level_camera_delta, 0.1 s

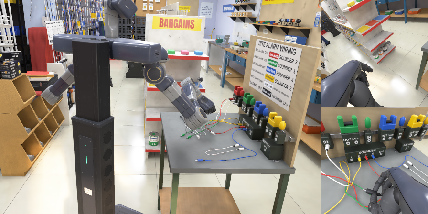R 320 555 1517, 21 86 47, 83 10 -56, 1, tips 18 35 106, 19 56 108, 7 46 62, -10 44 55, -22 42 51. L -330 480 1701, 25 97 -7, -28 0 -96, 72, tips 15 12 123, 15 -106 124, 6 -44 74, -10 -40 66, -21 -39 59. Base. Camera 661, 2 33 94, 100 -5 0

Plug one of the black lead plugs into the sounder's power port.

R533490476501519502499t501508496i502491495m500500500r500500500l500500500 L500500500500500500500t500500500i500500500m500500500r500500500l499500500 B500500500
